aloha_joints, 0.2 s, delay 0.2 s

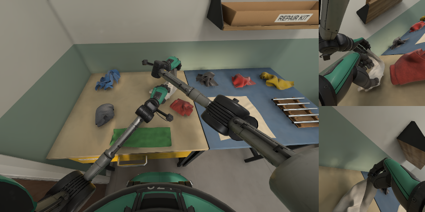R joints 65 -2 -58 48 -23 -74 85, 733 -85 902, 45 -29 -85, 71 -46 53, 0, tips 16 49 120, 22 56 125, 4 54 124, -13 50 122, -28 52 109. L joints 16 11 -37 101 -15 -28 30, 553 -40 843, 58 -27 -77, -70 32 -64, 40, tips 15 -19 124, 21 -74 125, 4 -74 125, -13 -75 122, -28 -77 109. Torso joints 254. Base. Head 0 46. Camera 129 -1 1299, 61 0 -79, 0 -100 0
[0.274, 0.192, -0.641, 1.755, -0.257, -0.482, 0.517, 0.41, 0.015, -0.019, 0.124, 0.021, -0.074, 0.125, 0.004, -0.074, 0.125, -0.013, -0.075, 0.122, -0.028, -0.077, 0.109, 1.135, -0.028, -1.010, 0.834, -0.401, -1.297, 1.475, 0.00, 0.016, 0.049, 0.120, 0.022, 0.056, 0.125, 0.004, 0.054, 0.124, -0.013, 0.050, 0.122, -0.028, 0.052, 0.109, 0.254, 0.000, 0.000, 0.000, 0.000, 0.803]

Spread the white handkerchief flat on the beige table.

[0.248, 0.242, -0.631, 1.754, -0.260, -0.432, 0.549, 0.42, 0.015, -0.020, 0.124, 0.021, -0.074, 0.125, 0.004, -0.075, 0.125, -0.013, -0.075, 0.122, -0.028, -0.077, 0.109, 1.135, -0.028, -1.010, 0.833, -0.401, -1.296, 1.476, 0.00, 0.019, 0.066, 0.111, 0.020, 0.040, 0.118, 0.005, 0.047, 0.121, -0.013, 0.050, 0.122, -0.027, 0.052, 0.109, 0.254, 0.000, 0.000, 0.000, 0.000, 0.803]
